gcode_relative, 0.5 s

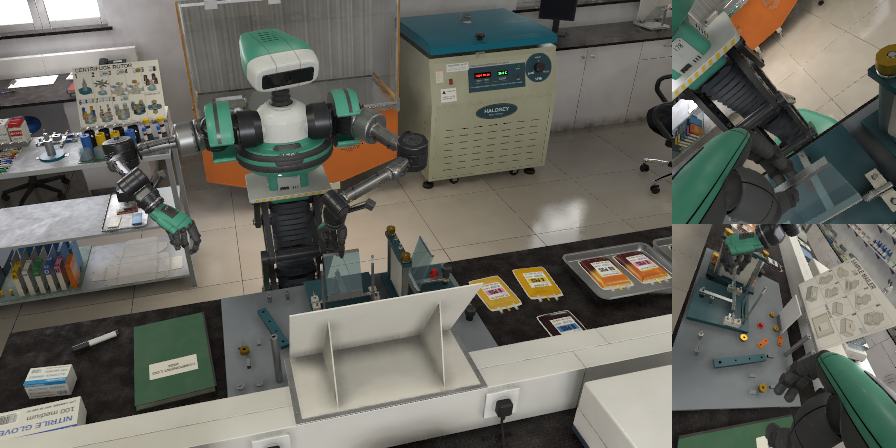R 428 -338 314, 0 0 -100, 50 87 0, 31, tips 15 24 124, 24 70 126, 6 70 125, -10 40 66, -21 39 60. L 388 100 191, 17 3 -98, 98 0 17, 3, tips 16 -36 124, 24 -54 125, 7 -54 125, -10 -43 56, -22 -42 51. Base. Camera 1816 -171 1187, -84 15 -52, 21 98 -4

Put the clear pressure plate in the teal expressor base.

T2 G91 G1 X-0.1 Y0.0 Z0.8 A0.0 B0.0 C0.0 S11.6
T2 M100 (thumb) -2.2 25.6 8.4
T2 M100 (index) 2.5 -17.2 4.4
T2 M100 (middle) 1.1 -14.2 4.3
